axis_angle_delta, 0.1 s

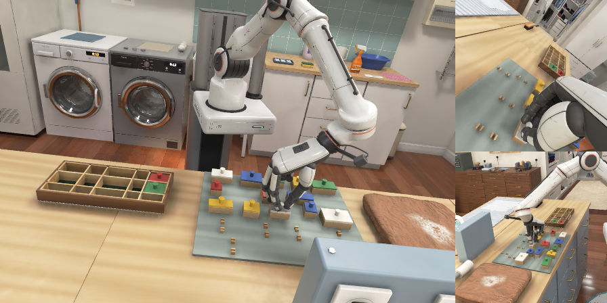R 633 34 58, 0 0 -100, -24 -97 0, 4, tips 21 54 176, 34 79 178, 9 80 177, -14 58 82, -30 58 74. Base. Camera 1259 -342 579, -84 26 -48, 23 96 12

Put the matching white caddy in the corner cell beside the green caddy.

position: -0.1 -0.2 2.4; rotation: 0.55 -0.79 -0.26 0.1; gripper: 0.0; thumb: 0.2 1.5 -0.5; index: -0.2 -0.8 -0.3; middle: 0.0 -0.7 -0.3; ring: -0.1 0.0 -0.1; little: 0.0 0.1 -0.1
base: 0.0 0.0 0.0
